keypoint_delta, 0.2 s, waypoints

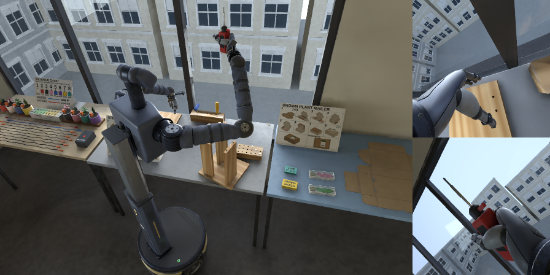R 12 569 1392, -78 -7 62, 61 -28 74, 0, tips 24 33 125, 21 47 113, 6 33 95, -8 32 95, -26 44 104. L -361 1345 1832, -2 96 -28, 5 -28 -96, 96, tips 15 12 123, 21 -104 125, 4 -106 125, -13 -106 122, -28 -105 102. Base. Camera 2225, -5 67 74, 100 8 0

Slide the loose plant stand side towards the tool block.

R500499499499501501499501501t496520495i499486492m501493483r502493490l509492494 L486504501477506507514500508t499500500i500498500m500500500r500500500l500500501 B500500500
